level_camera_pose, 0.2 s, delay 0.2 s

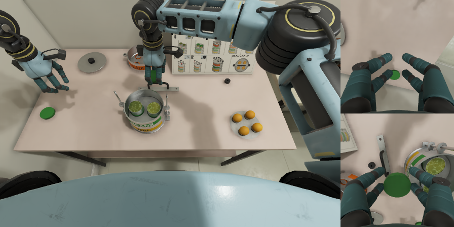R -50 421 377, 0 100 0, -14 0 -99, 43, tips 19 -30 131, 19 29 131, -19 34 132, -19 -35 132. L -398 415 326, 0 100 0, 32 0 -95, 17, tips 18 17 131, 19 -17 131, -19 -17 131, -19 17 131. Base. Head 0 63. Camera 576, 0 89 45, 100 0 0
R487605344500600500486500401043t500500500i500500500m500500500r500500500 L401604331500600500532500405017t500500500i500500500m500500500r500500500 B500500500 E500500

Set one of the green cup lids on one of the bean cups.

R474600323500600500490500400044i500501500m500478495r500523495 Lr500501500 E500499
